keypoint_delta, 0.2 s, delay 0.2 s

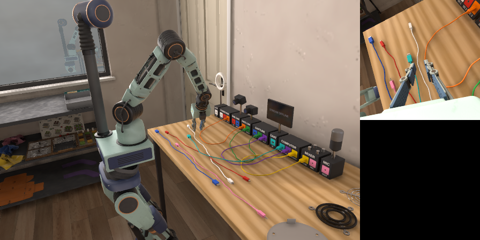R 66 602 1413, -10 86 49, 98 0 21, 29. Base. Camera 685, -2 36 93, 100 6 0

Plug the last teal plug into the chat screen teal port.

R467523535481500486477501501
